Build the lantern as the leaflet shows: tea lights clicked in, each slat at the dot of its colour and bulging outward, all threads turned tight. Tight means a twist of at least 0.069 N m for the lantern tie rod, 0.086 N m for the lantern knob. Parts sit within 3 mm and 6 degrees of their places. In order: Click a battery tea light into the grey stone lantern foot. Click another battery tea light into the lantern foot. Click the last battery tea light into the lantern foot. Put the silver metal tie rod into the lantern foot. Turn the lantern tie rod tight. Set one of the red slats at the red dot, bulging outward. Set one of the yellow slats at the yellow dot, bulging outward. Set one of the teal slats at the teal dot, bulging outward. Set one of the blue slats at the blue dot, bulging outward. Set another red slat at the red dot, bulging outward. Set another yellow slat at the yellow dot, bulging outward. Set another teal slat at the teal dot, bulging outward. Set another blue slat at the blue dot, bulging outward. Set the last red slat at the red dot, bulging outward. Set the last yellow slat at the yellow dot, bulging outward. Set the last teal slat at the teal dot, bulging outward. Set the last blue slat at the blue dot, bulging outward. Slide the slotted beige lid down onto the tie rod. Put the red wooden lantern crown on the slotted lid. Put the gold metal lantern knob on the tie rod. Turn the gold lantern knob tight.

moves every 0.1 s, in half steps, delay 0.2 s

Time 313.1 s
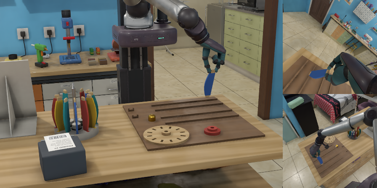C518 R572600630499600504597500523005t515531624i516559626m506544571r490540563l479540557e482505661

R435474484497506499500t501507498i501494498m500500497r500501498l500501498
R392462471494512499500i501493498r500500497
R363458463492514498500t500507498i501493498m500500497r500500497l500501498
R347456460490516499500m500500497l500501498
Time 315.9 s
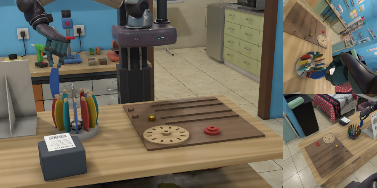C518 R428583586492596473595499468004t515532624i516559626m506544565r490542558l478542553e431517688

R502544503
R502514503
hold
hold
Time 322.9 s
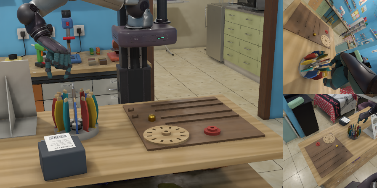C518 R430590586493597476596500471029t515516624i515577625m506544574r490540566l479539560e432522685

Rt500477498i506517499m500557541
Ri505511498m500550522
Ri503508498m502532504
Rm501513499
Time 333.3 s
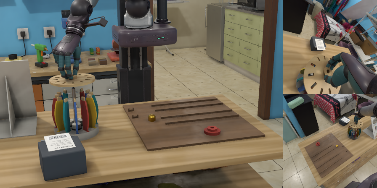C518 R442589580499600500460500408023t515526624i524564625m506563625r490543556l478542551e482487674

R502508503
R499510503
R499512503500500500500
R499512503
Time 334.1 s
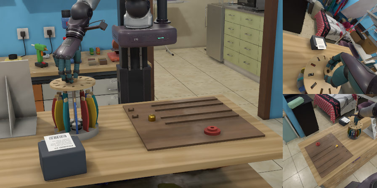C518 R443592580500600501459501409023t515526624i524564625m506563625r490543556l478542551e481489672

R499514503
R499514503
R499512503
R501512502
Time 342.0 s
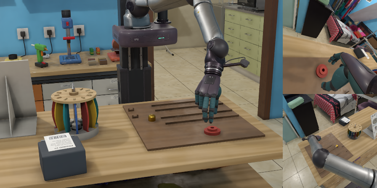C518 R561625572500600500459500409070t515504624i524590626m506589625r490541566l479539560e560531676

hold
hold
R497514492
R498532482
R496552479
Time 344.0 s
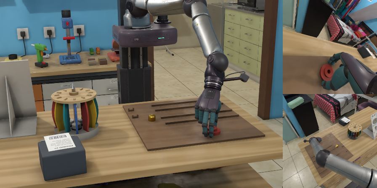C518 R561637568500600500459500409061t515509624i524585626m506585625r490541566l479539560e558542672

Rt500504500i500495500m500495500
Rt500504500i500495500m500495500
Rt500504500i500495500m500495500
Rt500499500i500495500m500495500
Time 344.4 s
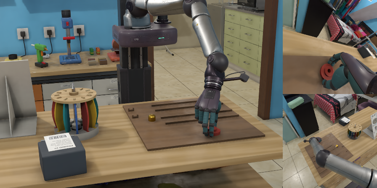C518 R561637568500600500459500409053t515512624i524581626m506580625r490541566l479539560e558542672

Rt500499500i500495500m501500500
Ri500494500m500501500
Ri500494500
Rt500502500i500498500m500499500
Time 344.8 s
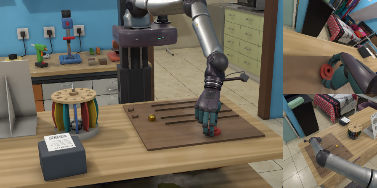C518 R561637568500600500459500409050t515512624i524577626m506576625r490541566l479539560e558542672

Rt500508499i499497499m500496499r500500498l500500499
Rt501512499i499495499m500494499r500500497l500500497
R498492504t501513499i499494499m500495499
R497478502i499492499m500494499r500500497l501500497
R483456503i499491499r500500497
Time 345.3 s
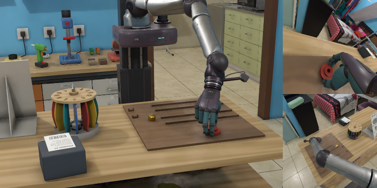C518 R561637568500600500459500409047t515514624i524576626m506575625r490541564l479539558e558542672

R458434505l501501498
R424422510500502500500t501512499r500500497l500500498
R389420516500504500500
R365426519i499493499r500500497l500500498
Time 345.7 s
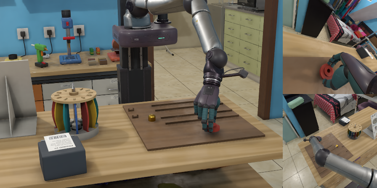C518 R558630568500600500459500409046t515514624i524575626m506574625r490540561l479540555e557533672

R352430520500506500500
R346434519
R346436519500506500500r500501498l500501499
R346438519
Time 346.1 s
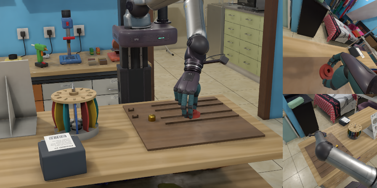C518 R540620570500600500457500410046t515514625i524575626m506574625r490540558l479540553e553521672

R347438521500506500500
R347436521r499501499l500501499
R347436521500506500500
R346436522
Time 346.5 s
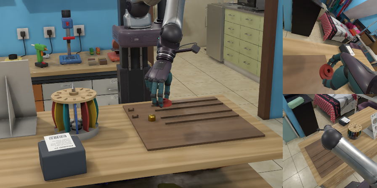C518 R516610573500600500455500411046t515514625i524575626m506574625r490541557l479541552e540507670

R345438520502506499500
R345438520
R346436519500504500500
R347436521500504500500
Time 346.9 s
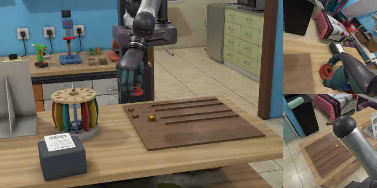C518 R489599576500600500452500412046t515514625i524575626m506574625r490542556l478542551e520494669

R347436521500506500500
R347442521
R345450520500506500500
R364478517
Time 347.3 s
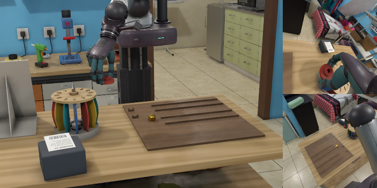C518 R465589578500600500449500414046t515514625i524575626m506574625r490542556l478542551e503488671

R400518514
R443540510
R474536507
hold
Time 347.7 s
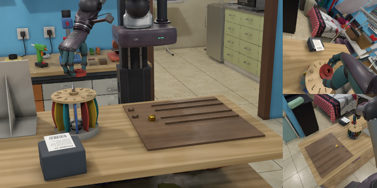C518 R444587580500600500448501415046t515514625i524575626m506574625r490542556l478542551e490489671

R498504504
hold
hold
hold
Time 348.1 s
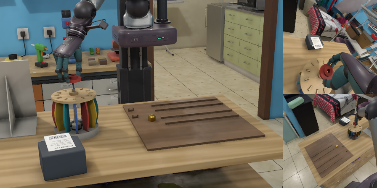C518 R442591580500600500448500415046t515514625i524575626m506574625r490542556l478542551e489489670

hold
R502498503
R504498502
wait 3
R499500503
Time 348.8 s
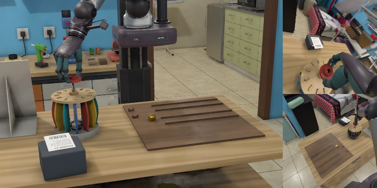C518 R443591580500600500448500415046t515514625i524575626m506574625r490542556l478542551e489489670

R498502504497500499500
R496502505496500498500
R496504505
R498506504
R499510503
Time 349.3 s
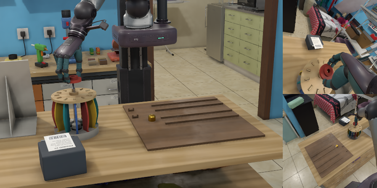C518 R442591580501600499448500415046t515514625i524575626m506574625r490542556l478542551e488489671

R502512503
R501512502
R501512502
R499512503
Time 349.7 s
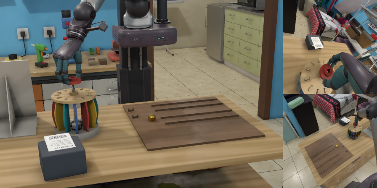C518 R442593581501600499448500415046t515514625i524575626m506574625r490542556l478542551e487490670

R499512503
R499514503
R501514502
R501514502
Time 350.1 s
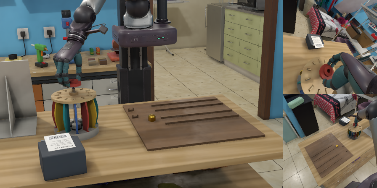C518 R442595581501600499448499415046t515514625i524575626m506574625r490542556l478542551e487491669

R501514502
R499514503
R499514503
R499514503
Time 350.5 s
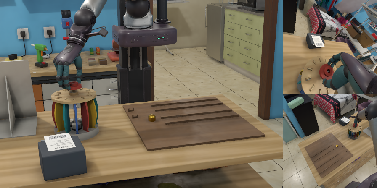C518 R442598581501600499448500415046t515514625i524575626m506574625r490542556l478542551e487492668

R501512502
R501510502
R501508502
hold
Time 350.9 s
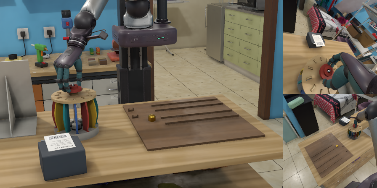C518 R442600581501600499448500415046t515514625i524575626m506574625r490542556l478542551e486494667

hold
R501498502
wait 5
Rt500507499i500496499m500498499r500501500
Rt500501500i500499500m500499500r500500499
Rt500498500i500502500m500502500r500499500
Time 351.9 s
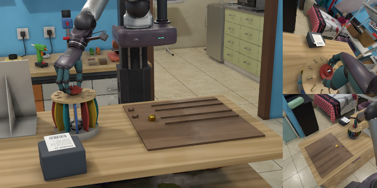C518 R442600580501600499448500415046t515514625i524575626m506574625r490542556l478542551e486494667

Rt500496500i500504500m500504500r500499500
Rt501493500i500510500m500510500r500499502l500499501
R499498503m500509500r500501504l500499504
Rt501499500i500505500r500500504l500499503
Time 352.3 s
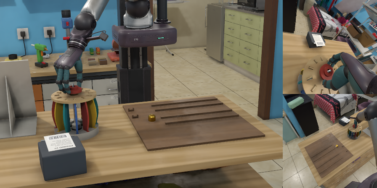C518 R442600580501600499448500415053t514510624i524578626m506577625r490541556l478542551e486494667

Rt500502500m500502500r500499503l501499505
Rr500497504l500500503
Rl500500503
Rr500500502l500500502
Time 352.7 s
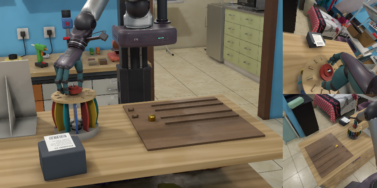C518 R442600580501600499448500415063t515508624i524585626m506585625r490541561l478540556e486494667

R499494503r500500502
R499488503
R499478503r500500502l501500501
R501476502r500501501
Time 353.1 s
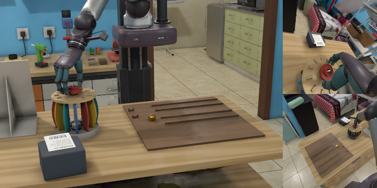C518 R442600580501600499448500415062t515508624i524585626m506585625r490539564l478540558e486494667

Rr500501501l501499501
hold
hold
hold
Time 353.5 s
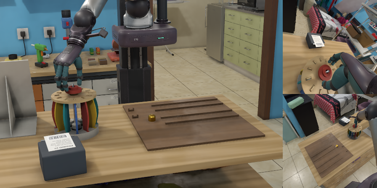C518 R442597580501600499448500415062t515508624i524585626m506585625r490540566l479540559e487492668

hold
Rt500498500i499502500m500496499
Rt500493501i497509501m499483491
Rt500485500i494515500m499463471
Rt500483499i494515499m500467460
Rt500487498i494511497m501479462
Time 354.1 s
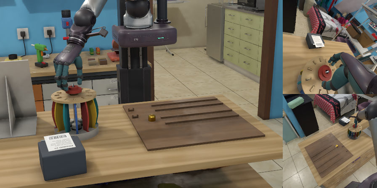C518 R442597580501600499448500415064t515504625i522592626m506573619r490540566l479539560e487492668

Ri497505498
Rm500498491
Rm500499496
Rm500500498
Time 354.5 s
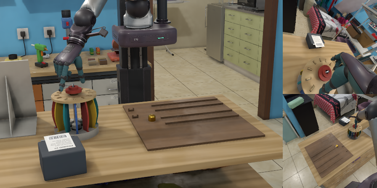C518 R442597580501600499448500415071t515489623i516605624m506544578r490540566l479539560e487492668

R499494503t500508501i500492501
R502472503t500516501i500483501
R508446505t500515501i500484501
R542442514500502500500t500512500i500486500
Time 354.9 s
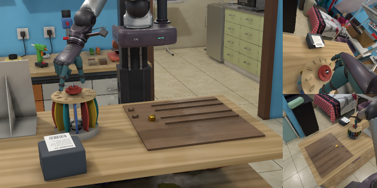C518 R442596580501600499448500415059t515496624i515596625m506544574r490540566l479539560e487492669

R582458524500504500500t500513500i500486500
R615496532501506502500t500514500i500488500
R629532537501508502500t500510500m500500499
R633556539501508502500t500501500m501500500
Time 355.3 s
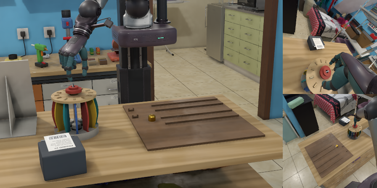C518 R452589583501600499446499416033t515513624i515578625m506544574r490540566l479539560e496486673

R633568539501508502500t500502500
R633572539501508502500t501508499i501490499m500500499r500501499l500500499
R633574539500508500500t500502500i499500500m499500500r500501500l499500500
R633574539500508500500i499502500l500500501
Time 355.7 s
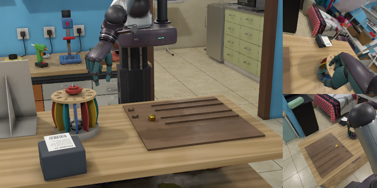C518 R470598588500600499443499418028t515517624i516575625m507544574r490540566l479539560e511487673

R632574540502508499500m500500501r500500501l500500501
R631576538501508502500
R628576538501508502500
R607576532501508502500
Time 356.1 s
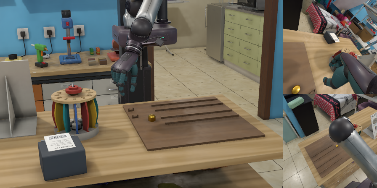C518 R492610595501600499439500420026t515518624i515575625m506544574r490540566l478539560e533495674

R582570524
R547552515
hold
hold
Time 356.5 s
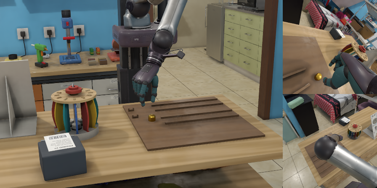C518 R509623600499600500436500423026t515518625i515575625m506544574r490540566l478539560e554510679

hold
R499498503
hold
R499508503
R496526505
R496544505
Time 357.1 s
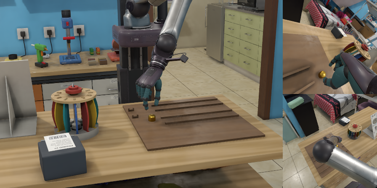C518 R510624600499600500436500423026t515518625i515575625m506544574r490540566l478539560e555511679

R496554505
R496554505
R497544502
R497532502
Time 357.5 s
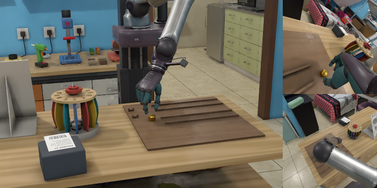C518 R510630601499600500436500423026t515518625i515575625m506544574r490540566l478539560e556515678

hold
hold
hold
hold
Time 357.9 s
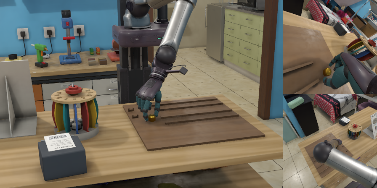C518 R510636601499600500436500423026t515518625i515575625m506544574r490540566l478539560e556520676

hold
hold
R496500500
hold
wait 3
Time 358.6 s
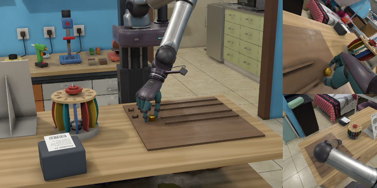C518 R510636600499600500436500423026t515518625i515575625m506544574r490540566l478539560e556520675

Rt500506500i500496500
hold
Rt500506500i500496500
Rt500505500i500496500
Rt500501500i500496500
Rt500499500i500496500
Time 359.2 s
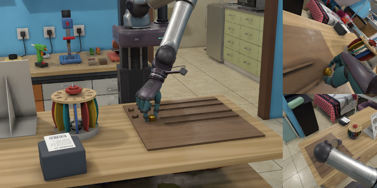C518 R510636600499600500436500423019t515524625i515571625m506544574r490540566l478539560e556520675

Ri500496500
Ri500496500
Ri500496500
Ri500495500
Rt500504499i500498499l500500499
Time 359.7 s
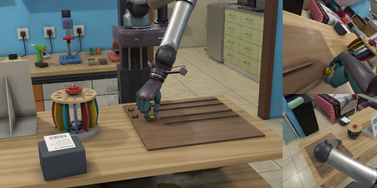C518 R510636600499600500436500423016t515523625i515566625m506544574r490540566l478539560e556520675

Rt501509498i501495498m500500498r500500498l501500498
Rt501513497i502491497m500500497r500500497l501500497
Rr500500497
R497490502t500510498i501490497m500500497r500500497l501500497
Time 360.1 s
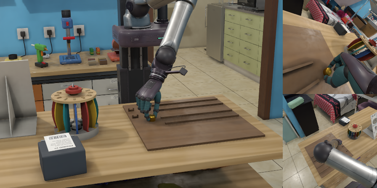C518 R510636601499600500436500423013t515526624i516564625m506544573r490540565l479539558e556520675

R497474502m500500497r500500497
R496446500m500500497r500500497l501500498
R492410498500498500500t500506499i501493498m500500497r500500497l500500498
R473380495500494500500t501505499i501494499m500500497l500500498
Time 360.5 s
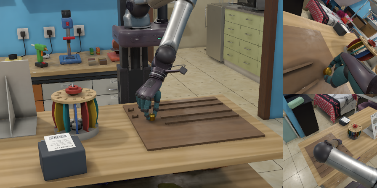C518 R510635601499600500436500423012t515526624i515564625m506544569r490540561l479539555e556519676

R444364486500488500500t501506499m500500497r500501498l500501498
R408372478500482500500t501508498i501492498m500500497r500501498
R378392468500476500500t500509498i501491497l500501499
R356412463500474500500t500510498i501490497m500501498r499501498l500501499
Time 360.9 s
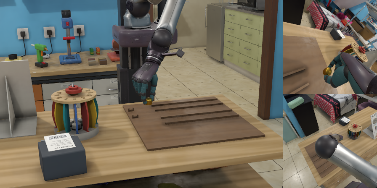C518 R505617599499600500439500421013t516526624i516564625m507544566r491540559l479540553e551506679

R344426459499474498500l500501499
R340432457499474498500m500501499l500501499
R337434456499476498500r500501499
R337434456500476500500
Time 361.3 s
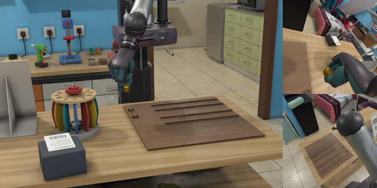C518 R481602592500600501452500412013t516526624i515563625m507545563r490542557l478541552e516487674

R336436457498476501500
R344444459497476499500
R363462466497480499500
R397478475499486498500
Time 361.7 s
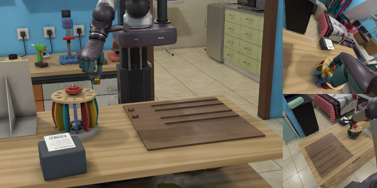C518 R455592584499600501465500406013t516526624i515563625m507545563r490542556l478541551e486485675

R439492486
R473496495
hold
R499496503498500501500
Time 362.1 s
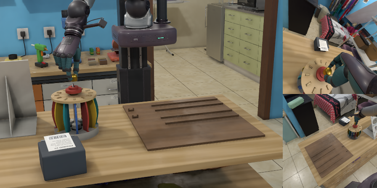C518 R443590580500600501470501404013t516526624i515563625m507545563r490542556l478541551e473488676

hold
hold
hold
hold
R504498502
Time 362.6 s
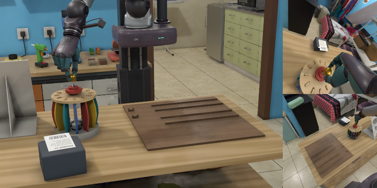C518 R442590580500600500471500404013t516526624i515563625m507545563r490542556l478541551e472488676

R505498504
hold
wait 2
R501498502
R501502502
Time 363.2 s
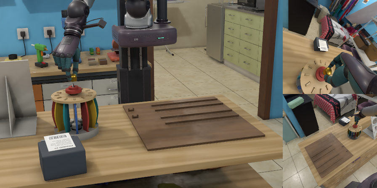C518 R443590580500600500471500404013t516526624i515563625m507545563r490542556l478541551e473488676

R501508502
R501510502
R501512502t499510497r500501499
R501510502
R501510502
